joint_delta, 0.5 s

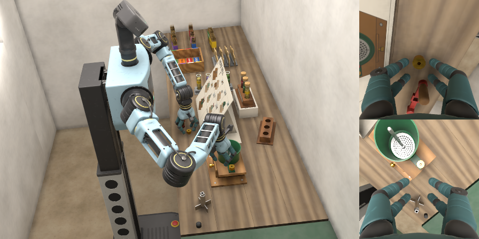R joints 57 63 -77 129 -116 75 -70, 382 -170 988, 14 15 -98, 72 -69 0, 36, tips 18 -26 131, 19 26 131, -19 26 131, -19 -26 131. L joints 42 70 -97 123 -138 59 -97, 260 262 822, 0 0 -100, -96 -26 0, 39, tips 19 27 131, 19 -28 131, -19 -27 131, -19 27 131. Torso joints 821. Base. Camera 211 -1458 2175, 1 80 -60, 99 -7 -8

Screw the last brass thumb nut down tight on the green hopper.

R500500500500500500500499t500500500i500500500m500500500r500500500 L501499500499502500494480t500490499i500512498m500512498r500488498 B500500500
